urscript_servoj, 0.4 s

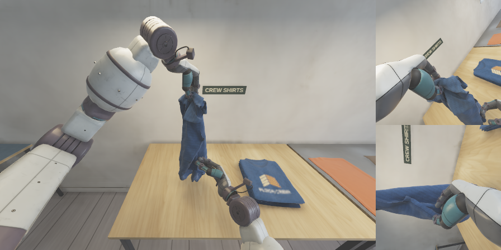R joints 2 12 -8 127 41 -33 95, 585 -57 318, 42 86 29, 87 -29 -41, 24, tips 22 37 152, 30 80 154, 6 83 154. L joints 88 25 -44 107 59 -96 33, 671 -13 620, 15 -8 -98, -85 50 -17, 3, tips 23 -49 151, 30 -73 154, 6 -73 153. Torso joints 561. Base. Head 0 28. Camera 129 0 770, 88 0 -47, 0 -100 0
servoj([0.0379, 0.2055, -0.1398, 2.2222, 0.7186, -0.5756, 1.6496]) # right
rq_move(203) # right
set_thumb([0.022, 0.037, 0.152]) # right
set_index([0.030, 0.080, 0.154]) # right
set_middle([0.006, 0.083, 0.154]) # right
servoj([1.5409, 0.4394, -0.7666, 1.8652, 1.0314, -1.6767, 0.5838]) # left
rq_move(248) # left
set_thumb([0.023, -0.049, 0.151]) # left
set_index([0.030, -0.073, 0.154]) # left
set_middle([0.006, -0.073, 0.153]) # left
set_torso([0.561])
set_base([0.000, 0.000, 0.0000])
set_head([0.0004, 0.4903])

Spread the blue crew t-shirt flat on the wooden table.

servoj([0.0483, 0.2125, -0.1545, 2.2223, 0.6899, -0.5746, 1.6814]) # right
rq_move(195) # right
set_thumb([0.022, 0.034, 0.153]) # right
set_index([0.030, 0.082, 0.155]) # right
set_middle([0.006, 0.082, 0.154]) # right
servoj([1.5413, 0.4400, -0.7651, 1.8663, 1.0324, -1.6764, 0.5837]) # left
rq_move(255) # left
set_thumb([0.024, -0.069, 0.143]) # left
set_index([0.030, -0.059, 0.149]) # left
set_middle([0.007, -0.068, 0.151]) # left
set_base([0.000, 0.000, -0.0001])
set_head([0.0004, 0.4887])
